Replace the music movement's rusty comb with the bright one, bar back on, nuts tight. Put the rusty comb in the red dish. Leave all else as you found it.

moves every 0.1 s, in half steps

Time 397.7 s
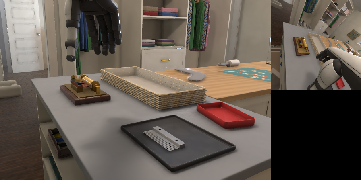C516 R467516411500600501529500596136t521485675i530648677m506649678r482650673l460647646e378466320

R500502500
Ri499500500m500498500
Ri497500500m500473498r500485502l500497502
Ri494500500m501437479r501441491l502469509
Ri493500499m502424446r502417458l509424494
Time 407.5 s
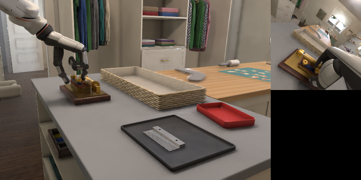C516 R441549478511599506587488549025t521534676i522599678m509561606r486557594l470556584e397467354

R558494518i500498499
R528498490i499502500
R514498476
R518502474t496505500
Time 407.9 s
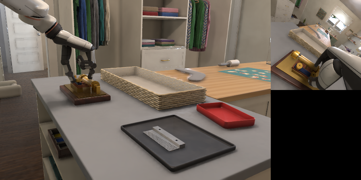C516 R448548478510599506587488549030t525529677i522598678m509561606r486557594l470556584e399467355

R523502477t496507499
R519502479t496509499
R477506470
R434510462t500506499
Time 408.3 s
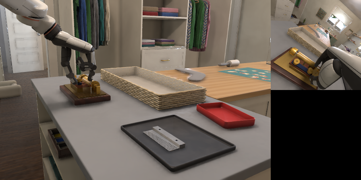C516 R447549472510599506587488549022t520536676i522598678m509562606r486557594l470556584e398466350

R442508479t501500500
R474506506t501497500
R488504521i500499500
R484502523
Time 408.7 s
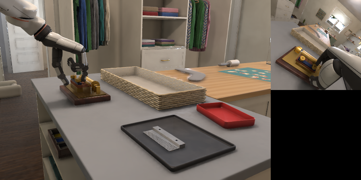C516 R441549473511599506587487548027t521534676i520604678m509562606r486557594l470556584e397466349

R479502520i501495500
R486502517
R525496527i502491499
R563492539i501491498
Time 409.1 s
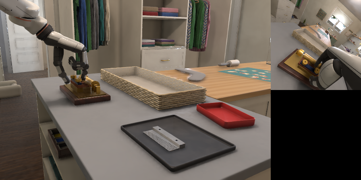C516 R441549478511599506587488549025t521534676i522600678m509561606r486557594l470556584e397467354

R557494520i500497499
R528498490i499501500
R515498474i499503501
R518500474t497505500
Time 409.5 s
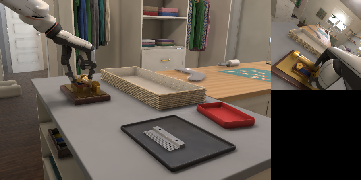C516 R448548478510599506587488549030t524528677i522599678m509561606r486557594l470556584e399467355

R523502477t496507499
R516502480t497509499
R476508469t499509499
R436510463t500506499
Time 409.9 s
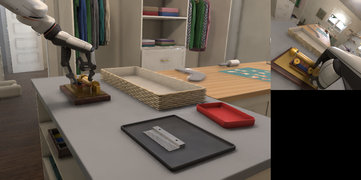C516 R449548473510599506587488549023t520536676i521600678m509561606r486557594l470556584e398466350

R443508480t501499500
R474504506t501497500
R488504518
R485504521i501497499
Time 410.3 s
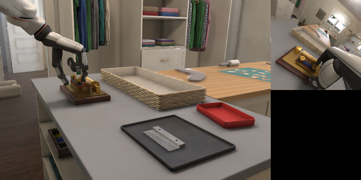C516 R441549473511599506587487548027t521534676i520604679m509562606r486557594l470556584e397466349

R479504520i501495499
R485502519i501493499
R524496529i501491499
R563490536i501491499
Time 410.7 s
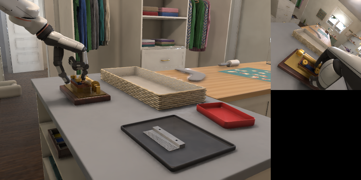C516 R441549478511599506587488549025t521534676i522599678m509561606r486557594l470556584e397467354

R558492518i500498500
R528498490i499501500
R514498476
R518500474t497505499i500502500
